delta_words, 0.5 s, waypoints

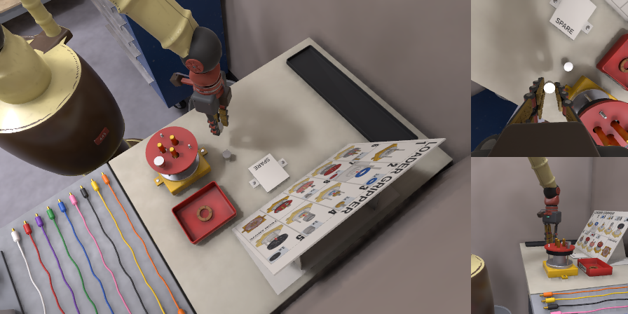R -86 696 414, 1 100 0, -30 0 -95, 22. Base. Camera 784, -5 91 41, 100 5 0

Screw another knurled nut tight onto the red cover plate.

R left 50 up 68 near 16 tipnear 1 ccw 63 tipleft 1 close 22 B500500500
